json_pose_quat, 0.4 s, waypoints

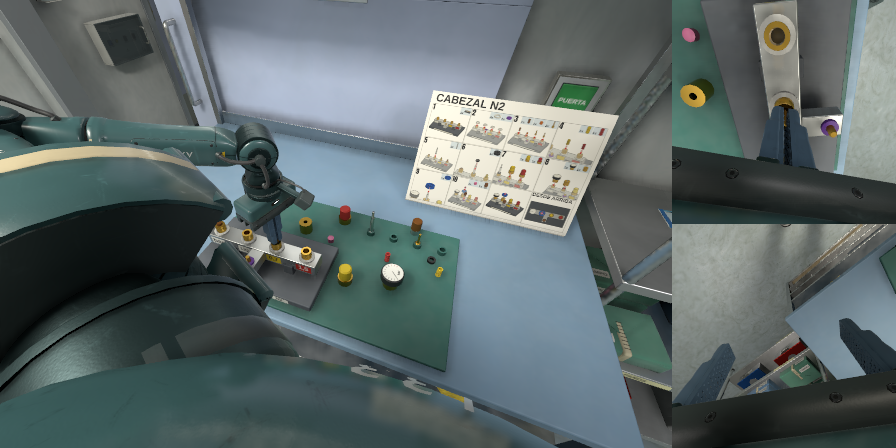R 358 -214 330, 0 0 -100, 0 100 0, 110. L 262 441 116, -1 1 -100, -99 -14 1, 4. Base. Head 47 46. Camera 84 59 563, 47 51 -72, 73 -68 0
{"right": {"position": [0.358, -0.214, 0.330], "rotation": [0.000, 0.000, 1.000, 0.000], "gripper": 0.110}, "left": {"position": [0.262, 0.441, 0.116], "rotation": [0.000, 0.756, -0.654, -0.007], "gripper": 0.004}, "base": [0.000, 0.000, 0.000], "head": [0.823, 0.799]}

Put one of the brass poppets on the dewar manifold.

{"left": {"position": [0.262, 0.441, 0.113], "gripper": 0.015}}
